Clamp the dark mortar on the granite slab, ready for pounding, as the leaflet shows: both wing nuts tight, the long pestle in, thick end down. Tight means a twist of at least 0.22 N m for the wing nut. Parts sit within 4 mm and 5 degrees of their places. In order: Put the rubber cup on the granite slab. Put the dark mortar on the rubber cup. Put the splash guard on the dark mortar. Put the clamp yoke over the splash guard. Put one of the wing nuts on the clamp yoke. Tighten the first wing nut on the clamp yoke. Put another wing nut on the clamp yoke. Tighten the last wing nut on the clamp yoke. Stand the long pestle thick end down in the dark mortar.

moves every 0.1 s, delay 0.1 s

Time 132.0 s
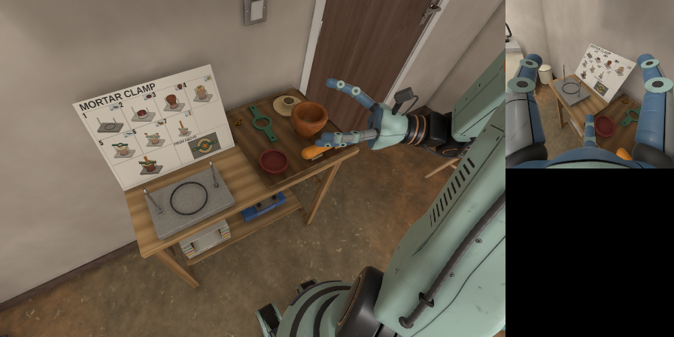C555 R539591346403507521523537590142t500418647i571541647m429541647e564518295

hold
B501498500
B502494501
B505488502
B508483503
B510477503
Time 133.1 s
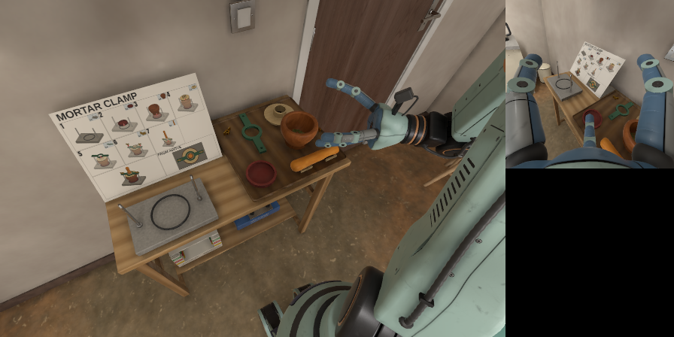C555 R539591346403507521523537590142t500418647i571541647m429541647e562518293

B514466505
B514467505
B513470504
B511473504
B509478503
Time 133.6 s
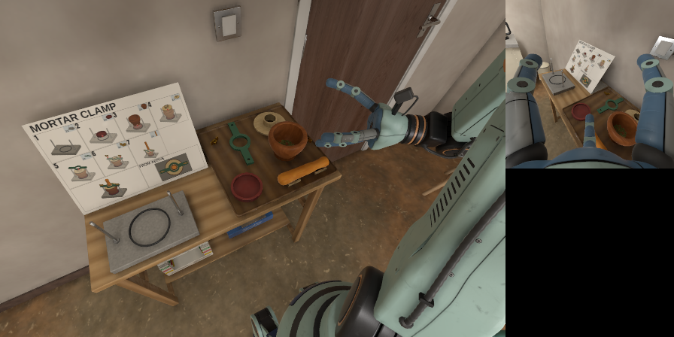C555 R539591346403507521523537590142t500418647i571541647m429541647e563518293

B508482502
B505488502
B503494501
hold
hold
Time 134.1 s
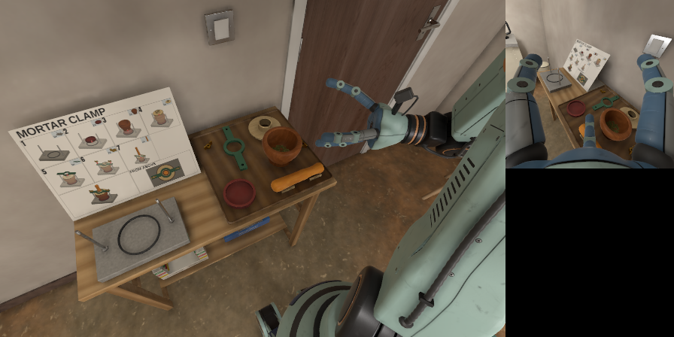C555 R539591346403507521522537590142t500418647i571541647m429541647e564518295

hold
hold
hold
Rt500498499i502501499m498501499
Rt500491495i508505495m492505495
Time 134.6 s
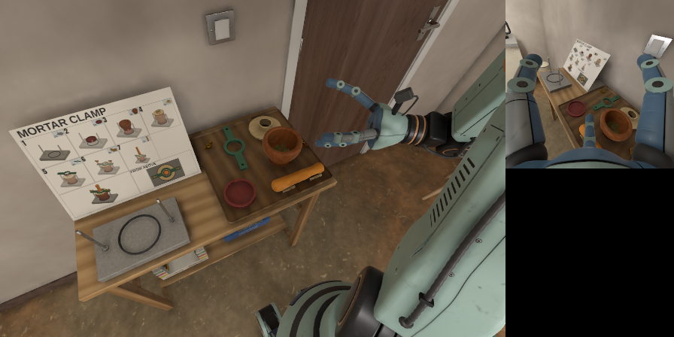C555 R539591346403507521523537590142t500418647i571541647m429541647e564518295

Rt500482488i517510489m483510489
Rt500476484i521512485m479512485
Rt500481485i517510486m483510486
Rt500490491
hold
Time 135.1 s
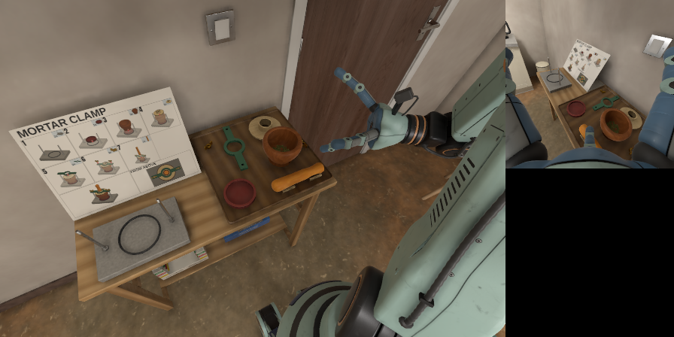C555 R539591346403507521523537590142t500392629i593554631m407554631e564518295

Rt500500499i502501498m498501498
hold
R498502499498499500500t500512510i489493508m511493508
R495505498494498499500t500512510
R491510497489496497500t500511509i489494508m511494508
R486515495483494495500t500512509i491495507m509495507
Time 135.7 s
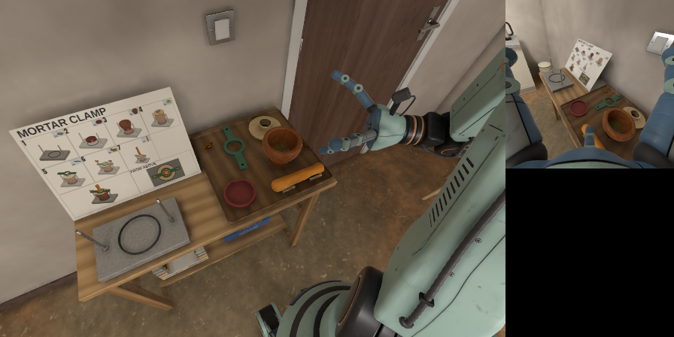C555 R538592345402509520521540589142t500400634i587550635m413550635e564518295

R482521492477492493500t500511508i489494508m511494508
R479526489472491490500t500512508i489494508m511494508
R477530487469491486500t500511504i489494505m511494505
R478532485468492483500t500510502i490494503m510494503
R481533484468493480500t500507500i491495501m509495501
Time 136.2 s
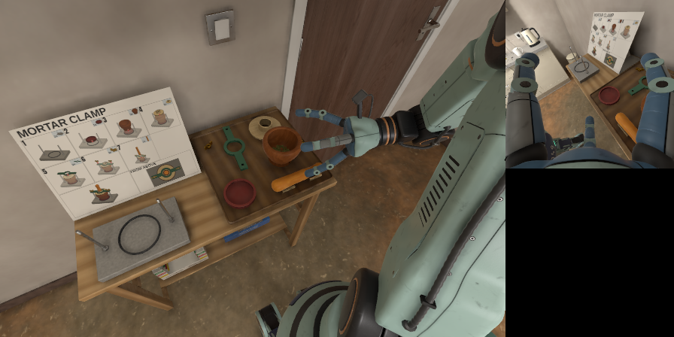C555 R528606340404528496519574565142t500417646i572542645m428542645e559519298

R483534484469495476500
R486533485472497473500t500503500i496498500m504498500
R488532487475499471500t500507500i496497500m504497500
R490531490478501469500t500506502i490494502m510494502
R492531493481503466500t500502500i498499500m502499500
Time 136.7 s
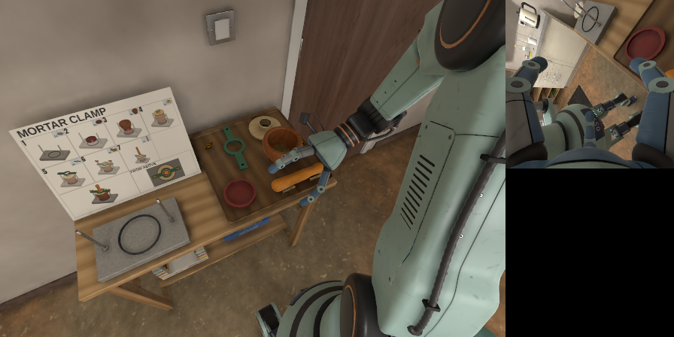C555 R519625331425557465553582521128t500427647i562536647m438536647e550520303

R493530497486505465500t500501500i498499500m502499500
R492529502492507464500t500511501i486492501m514492501
R489527507498510464500t500501499i502501499m498501499
R485524513504513465500
R479521519510516468500t500495499
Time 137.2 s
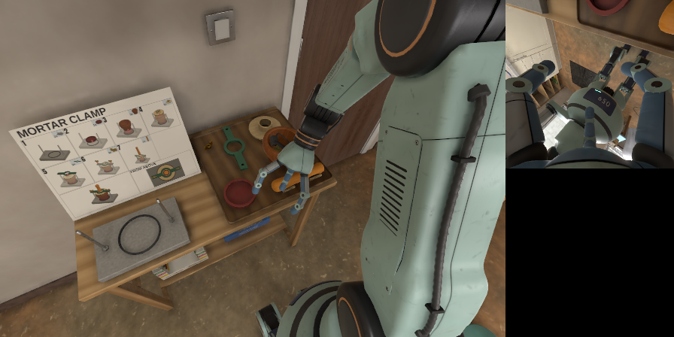C555 R516642330468584455594534496105t500436648i551530648m449530648e538522305

R470519524516518473500
R462516525519518480500
R458514523519516488500
R461516517517514494500
R467518511514510498500
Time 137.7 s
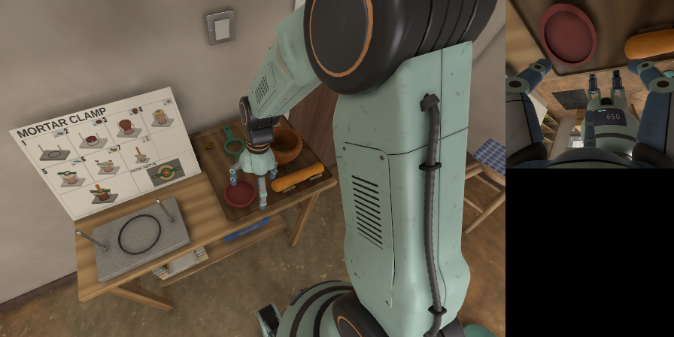C555 R499653343500599485595496468122t500431647i560534646m440534646e524524303

R478517506509506501500
R490514502504504501500
R498510500
R500504500
hold
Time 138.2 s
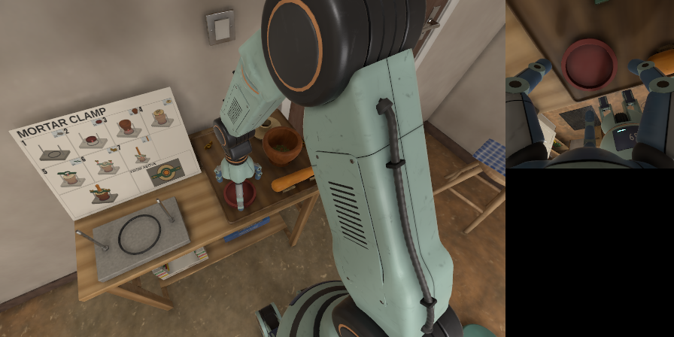C555 R489661347500600500591499457122t500431647i560534646m440534646e516528305

hold
R500506502
R500513505501500501500
R499521506
R499525504
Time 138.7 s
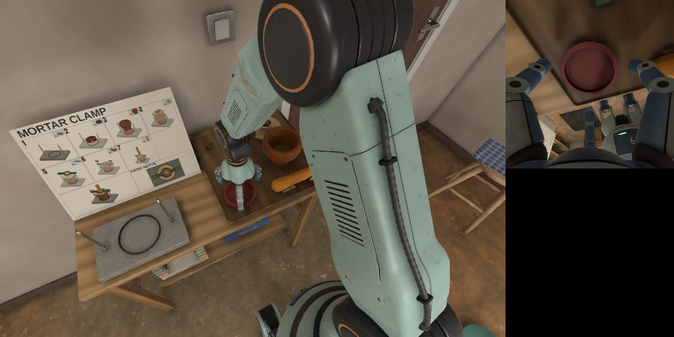C555 R489664348500600500591500458122t500431647i560534646m440534646e515530307

R500521502
R500513501
R500506500
hold
hold
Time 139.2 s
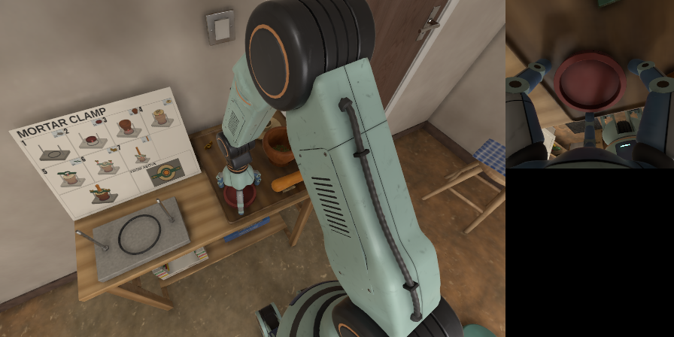C555 R488673350499600500591501458122t500431647i560534646m440534646e512535313

Rt500507500i494497500m506497500
Rt500513500i489494500m511494500
Ri489493500m511493500
Ri489494500m511494500
Rt500495500i497498501m503498501
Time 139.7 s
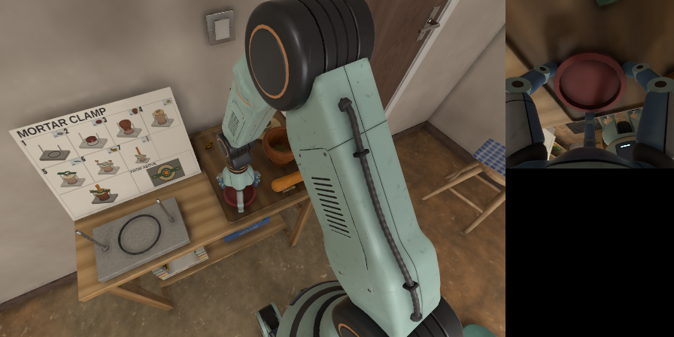C555 R489673349499600501591501458103t500440647i551530646m448530646e512535313

Rt500499501i493496501m507496501
Rm508496501
Rt500505500i489494500m511495500
hold
Ri490495500m510495500
hold
R500499500i490496500
R500495500
R500488500
R496476498500499500500
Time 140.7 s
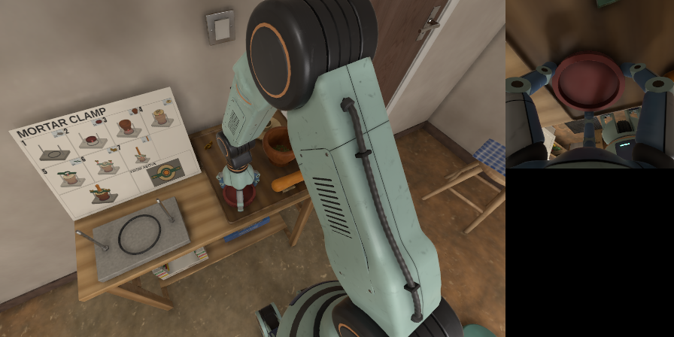C555 R489672349500600500591501458101t500439647i550528647m450527647e513535312

R491464495500497500500
R483455491500495500500
R475450488499493500500
R472448486499493500500
R471447486499493500500
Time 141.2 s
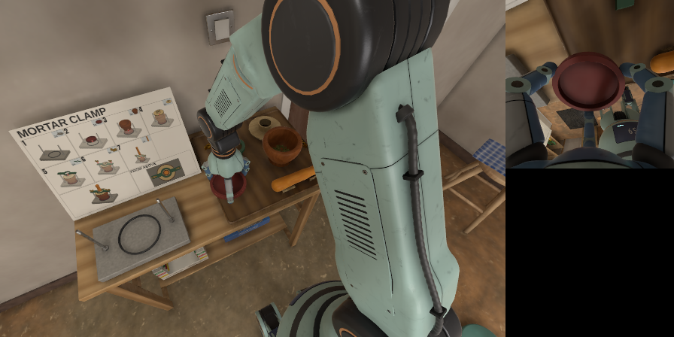C555 R480649345499600500594501465100t500439647i549527647m450527647e516524300

R471446486499492500500
R470447485499492500500
R468449484499492500500i492496500m508497500
R465452482499491500500
R459459480499490501500
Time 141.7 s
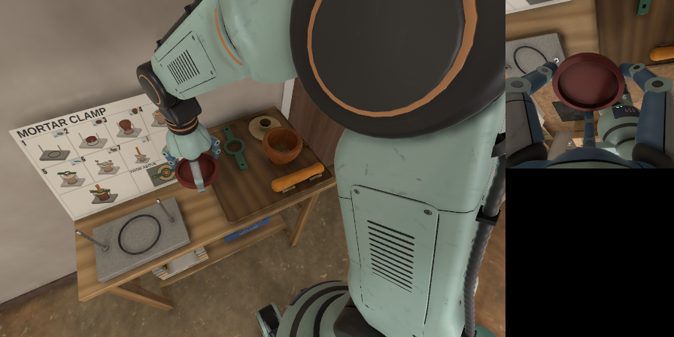C555 R463620336499600500598501480099t500440647i549527647m451527647e520516286

R454469477500489501500i492497500
R449486474500489500500
R447504473499490500500
R450521475499491501500
R455533477500492501500
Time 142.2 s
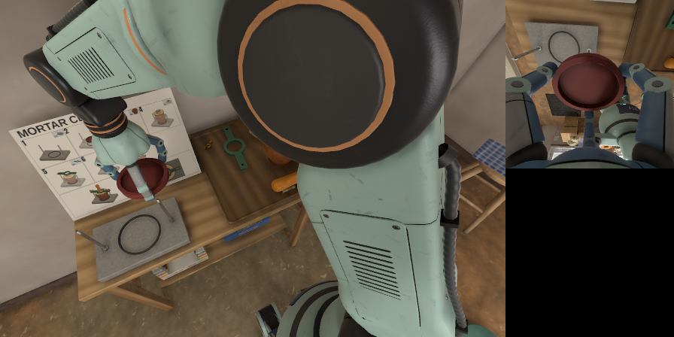C555 R437611323500600500600500500099t500440647i549527647m451527647e510519284

R461542481501493501500
R468546484500495501500
R477547488500497501500
R485548492
R493548496
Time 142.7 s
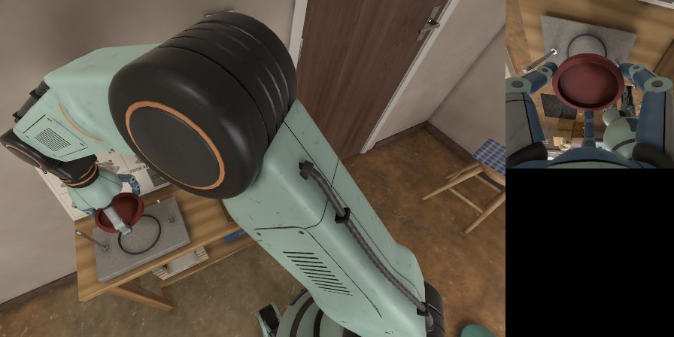C555 R419635314500600500600500510098t500440647i548527647m451527647e492531285

R497549499
R499545500i493496500
R500539500500501500500
R501528500
R501517500
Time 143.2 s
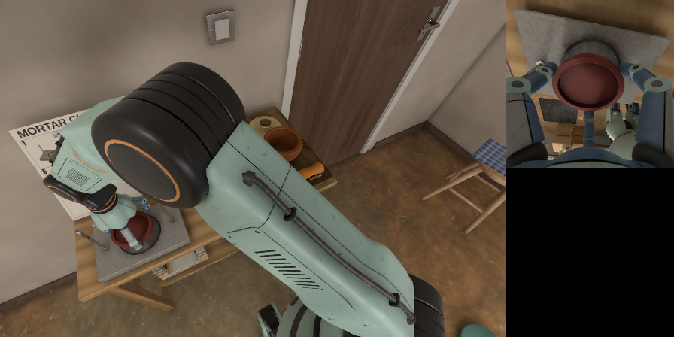C555 R417659313500600500600500509098t500440647i549526647m451527647e482542288

R501508500
hold
hold
Rt500504501m506497500
hold
Rt500504500
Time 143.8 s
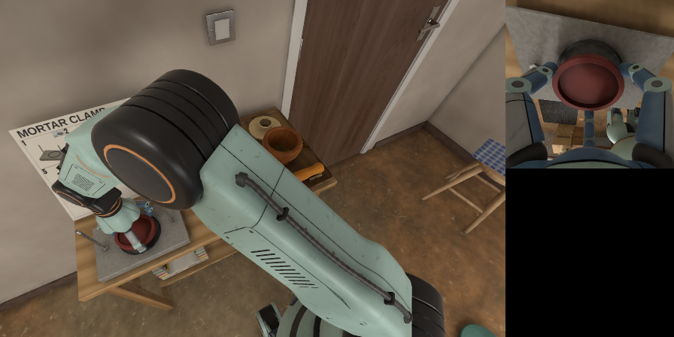C555 R417662313499600500600500509098t500440647i548526647m451526647e480544289

R500500501
R500504502
R500508503501500501500
R500509502
R500507501
hold
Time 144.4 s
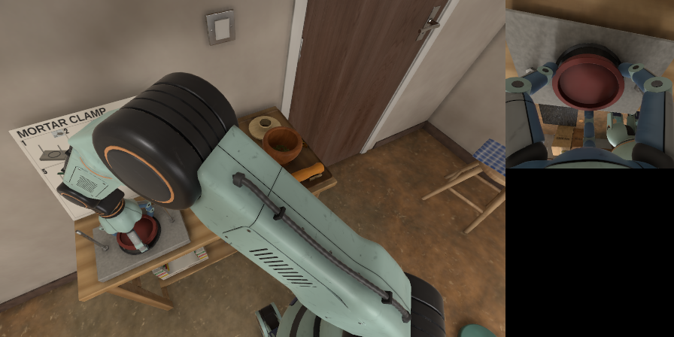C555 R417665314499600501600501509098t500440647i548526647m451526647e479546290

R500500500
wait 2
R500500500t500503501i495497500m505497500
Rt500501500i498499500m502499500
Rt500499500i501501500m499501500
Rt500497500i503502500m497502500
Rt500495500i504503500m496503500
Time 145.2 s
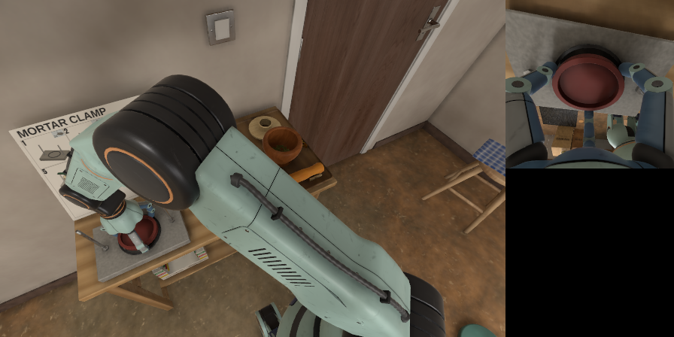C555 R417666314499600501600501509100t500439647i550527647m450527647e479546290

Rt500491500i510506500m490507500
Rt500494500i508506500m492506500
Rt500498499
hold
hold
hold
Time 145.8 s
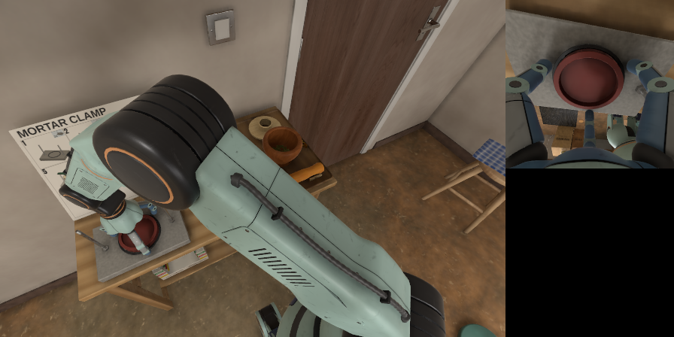C555 R417666314499600501600501509120t500432646i559534647m441534647e479546290

hold
R500495500
R500487500
R501476501
R506468503t500495500i504502499m496503499
R519468512501501502500t500487500i514508498m486509498
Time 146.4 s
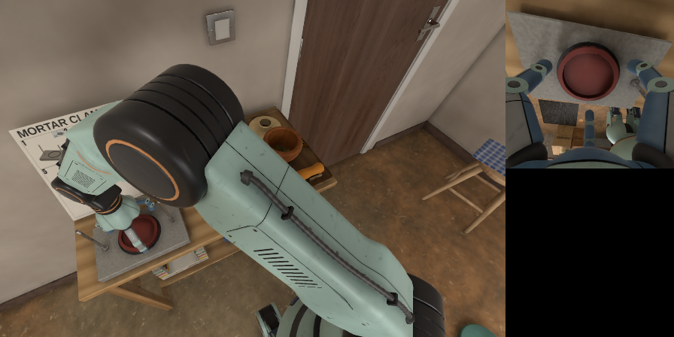C555 R418658315498600501600501509120t500432646i559534647m441534647e481543289

R534473521502503503500t500481497i519511495m482511495
R545481528502505504500m486508495
R550487531503506504500t500490496
R551490532504506503500t500494497
R551490532504506503500
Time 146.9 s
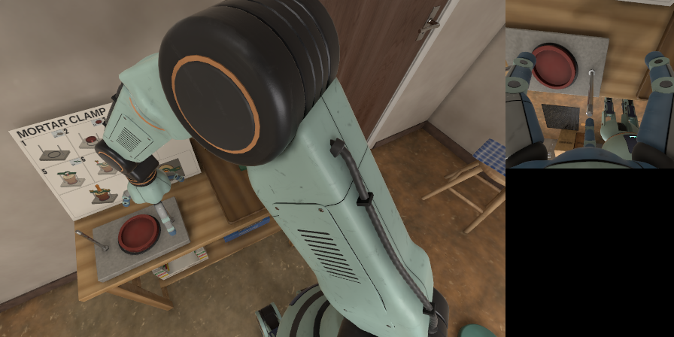C555 R439647328491599506600509501142t500411643i578545642m423545642e499529291

R551491532504507503500t500500499
R552492532505508502500t500501500
R552492532505508502500
R552493532505508501500
R552494533505508500500
